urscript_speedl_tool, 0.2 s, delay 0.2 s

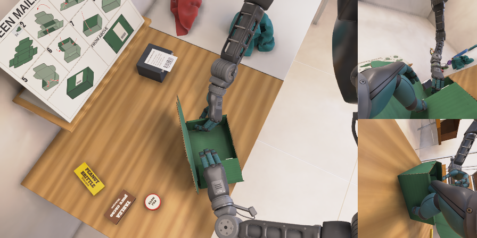R 36 1102 496, -66 73 -19, 32 5 -94, 3, tips 19 44 123, 21 62 124, 5 61 124, -12 59 120. L 67 1004 312, -18 67 72, 19 74 -65, 57, tips 16 -11 125, 21 -83 125, 4 -83 125, -12 -84 122. Base. Camera 1138, -4 91 42, 100 4 0

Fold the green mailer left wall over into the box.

speedl(in_tool([0.000, 0.000, 0.000, 0.00, 0.00, 0.00]), a=5) # right
rq_move(255) # right
set_thumb([0.000, 0.000, 0.000]) # right
set_index([0.000, 0.000, 0.000]) # right
set_middle([0.000, 0.000, 0.000]) # right
set_ring([0.000, 0.000, 0.000]) # right
speedl(in_tool([-0.032, 0.096, -0.179, -0.05, -0.29, -0.26]), a=5) # left
rq_move(92) # left
set_thumb([0.000, 0.000, 0.000]) # left
set_index([0.000, 0.000, 0.000]) # left
set_middle([0.000, 0.000, 0.000]) # left
set_ring([0.000, 0.000, 0.000]) # left
set_base([0.000, 0.000, 0.00])
